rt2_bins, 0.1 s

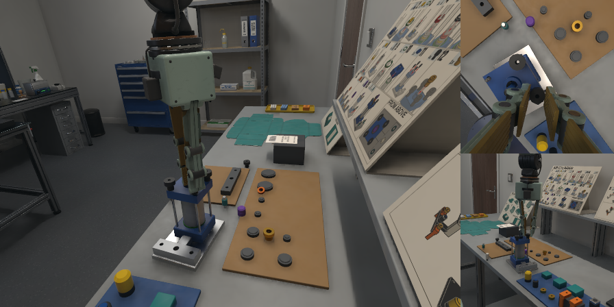R 657 107 985, 0 0 -100, 42 -91 0, 24. Camera 707 -368 1248, 6 91 -42, 99 -9 -5

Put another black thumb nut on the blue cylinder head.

0 128 128 128 128 128 127 234
